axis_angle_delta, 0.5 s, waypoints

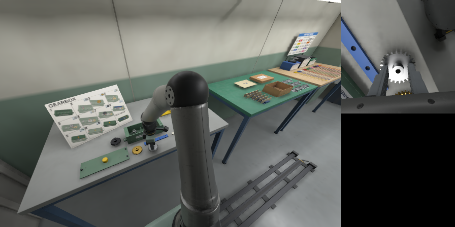R 470 7 37, 0 0 -100, -92 39 0, 32. Base. Camera 10 112 651, 70 -35 -62, -45 -90 0

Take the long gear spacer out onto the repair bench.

position: 1.7 -0.7 6.2; gripper: 2.9
